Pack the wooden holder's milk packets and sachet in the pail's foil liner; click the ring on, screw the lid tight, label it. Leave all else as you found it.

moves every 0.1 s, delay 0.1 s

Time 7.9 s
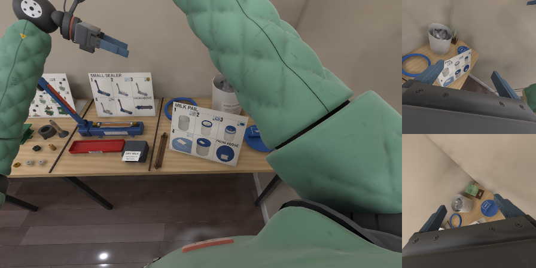C551 R615531376515563576577541451110e489506364 L438563391583551520536477409110e348612291 E480550

B528524481
B529525480
B530525479
B530526478
B530526478
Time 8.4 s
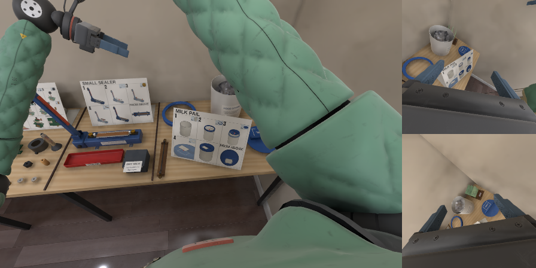C551 R615530376515563576577541451110e489506364 L438563391583551520536477409110e348612291 E480550

B531527478
B531527479
B530526479
B529525479
B529524480
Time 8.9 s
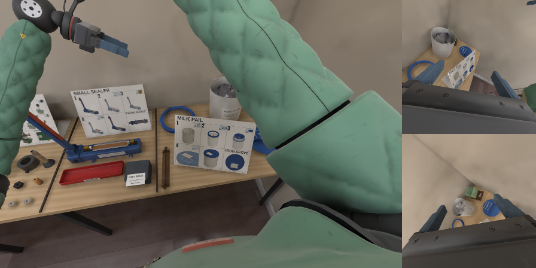C551 R616530375515563576577541451110e489506364 L438563391583551520536477409110e348612291 E480550

B528524480
B527523481
B525522482
B523520484
B521518485
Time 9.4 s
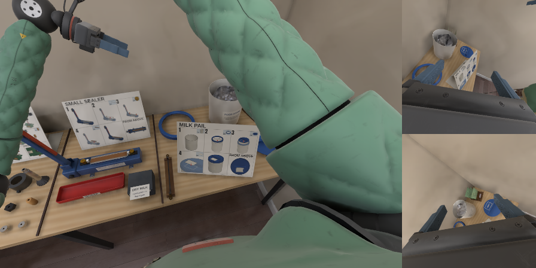C551 R616530375515563576577541451110e489506363 L438563391583551520536477409110e348612291 E480550

B519517486
B517515488
B515513490
B513511491
B510509492
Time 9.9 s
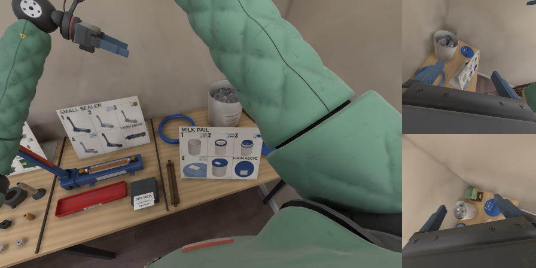C551 R616530375515563576577541451110e490506363 L438563391583551520536477409110e348612291 E480550

B508507494
B505504497
hold
hold
hold
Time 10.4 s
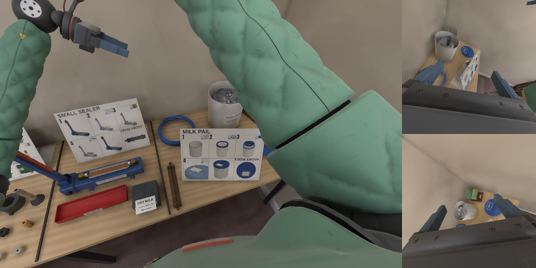C551 R616530375515563576577541451110e490506363 L438563391584551520536477409110e348612290 E480550

hold
hold
hold
hold
hold
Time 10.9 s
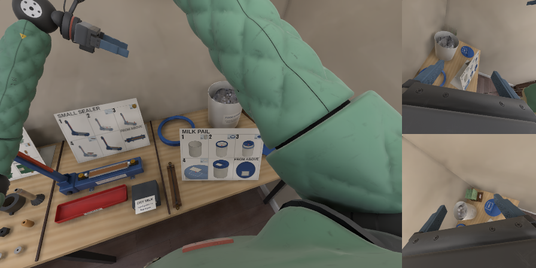C551 R615531376515563576577541451110e489506364 L438563391583551520536477409110e348612291 E480550

hold
hold
R501499499
Re491514500
R500500500
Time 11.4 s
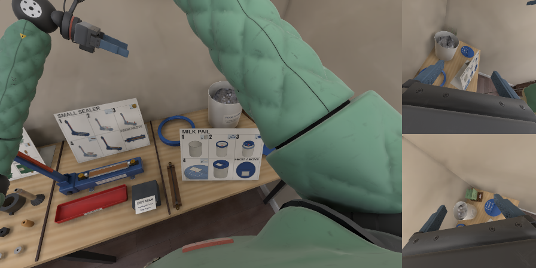C551 R615530375515563576577541451110e489506363 L438563391583551520536477409110e348612291 E480550

Re492515501
R501499500
hold
hold
hold
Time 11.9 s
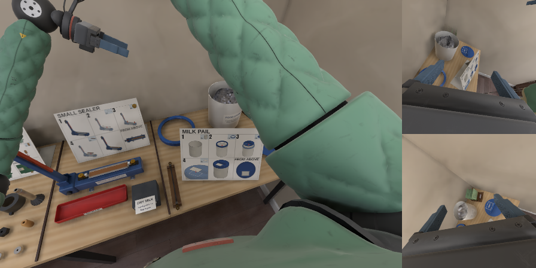C551 R615530376515563576577541451110e489508364 L438563391583551520536477409110e348612291 E480550

hold
hold
R503499497
hold
hold
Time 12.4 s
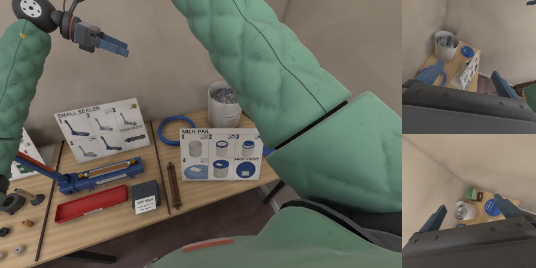C551 R615530376515563576577541451110e489508364 L438563391583551520536477409110e348612291 E480550

hold
R502498499
R503498501498500500500
R505497505495502500500
R507494510492503499500e489511498
R509491515489505498500e488513498
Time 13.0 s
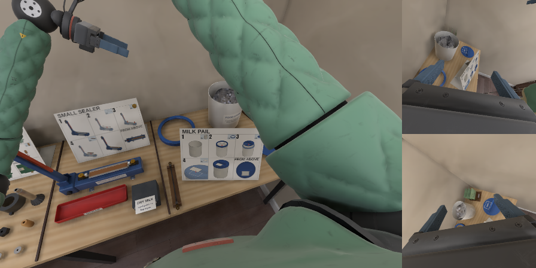C551 R616530378516567572576539447110e489509365 L438563391583551520536477409110e348612291 E480550

R511487519486507497500e489514499 L501499499
R512482523484509494500e489517499
R513476525483510491500e488517499
R512469528483512487500e489518499
R510459532483513483500e489518499
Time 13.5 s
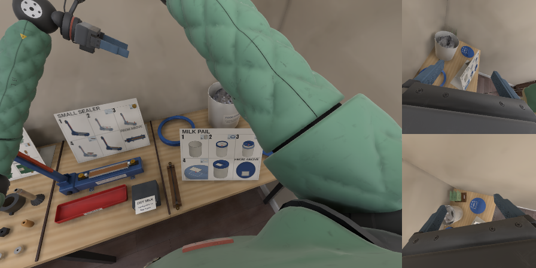C551 R622521390534582547569513429110e487512364 L438563391583551520536477409110e348612291 E480550

R506452534485513480500e491519500
R502446536487512476500e491519500
R497441539489510473500e490518499
R490440540493508473500e492518500
R483440541495506473500e494518501
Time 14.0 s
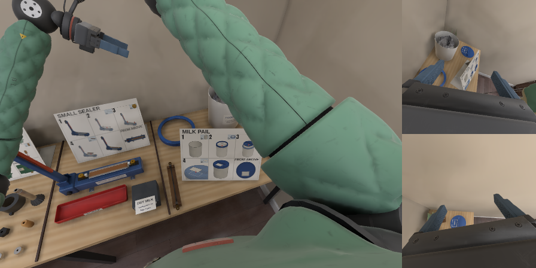C551 R622493410573567516547468418110e482518363 L438563391583551520536477409110e348612290 E480550

R479444539497503475500e496517502
R478451535498501477500e497515502
R480461529499500481500e497515502
R483470523500500486500e500512503
R490481514500500491500e502509504
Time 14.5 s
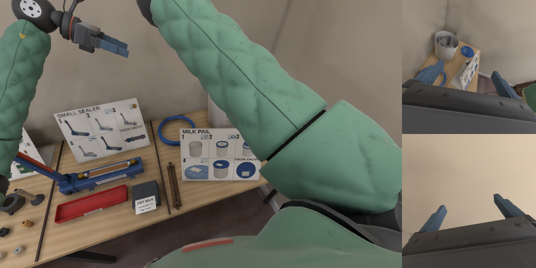C551 R610467430594532509525449418110e479523362 L438563391583551520536477409110e348612290 E480550

R497491505
R501497500
hold
hold
hold
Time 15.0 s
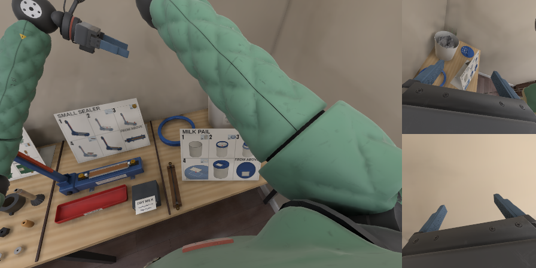C551 R607464433596526509522448418110e479523362 L438563391583551520536477409110e348612290 E480550

R507490497502501498460
R513480495505502496460
R520469493508503495460
R523458491511504492460
R523446489513506487472
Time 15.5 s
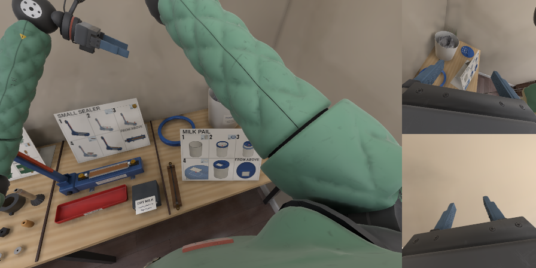C551 R613453431598520508516454413054e484522364 L438564391583551520536477409110e348612290 E480550

R521439488514507483500
R512442493511507480500
R501448499509508477500
R491461507506509474500
R485478514503510474500
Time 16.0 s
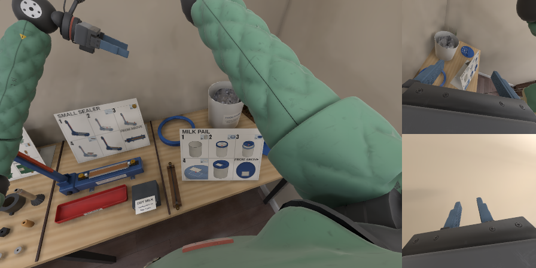C551 R618424428599484495490473404036e501526376 L438563391583551520536478409110e348612290 E480550

R481495520501511474500
R481508522499511474500
R481520522498512474500
R482528520498513475500
R482535516498513475500
